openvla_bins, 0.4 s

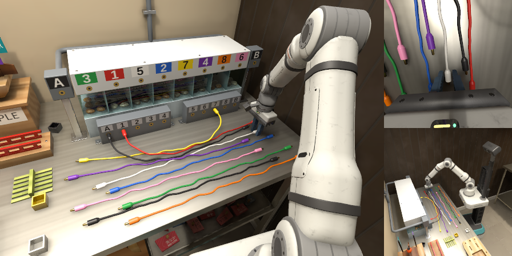R 276 13 934, -7 75 66, -44 -61 66, 21. Base. Camera 615, 7 -75 -65

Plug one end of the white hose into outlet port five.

128 129 128 128 128 128 1 128 128 128
